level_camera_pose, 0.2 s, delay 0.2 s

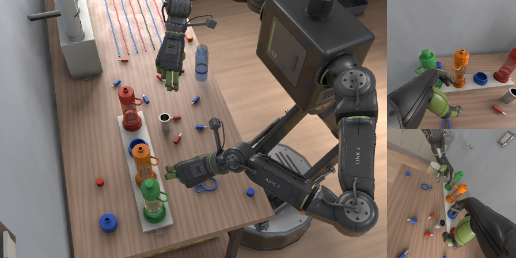R -50 904 840, 0 100 -1, -24 -1 -97, 49, tips 15 15 124, 24 79 126, 6 79 125, -10 40 66, -21 39 60. L -30 997 587, -26 82 52, 89 0 45, 61, tips 15 -9 124, 24 -85 126, 6 -84 125, -10 -40 66, -21 -40 59. Base. Camera 1120, 0 81 58, 100 0 0
R487726460500600499476499403049t500500500i500500500m500500500r500500500l500500500 L492749397474582552589500545061t500500500i500500500m500500500r500500500l500500500 B500500500

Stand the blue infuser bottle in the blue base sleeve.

R495728480501600500507500400049i501500499 L500750397492588547598500518061t500501500i500499500
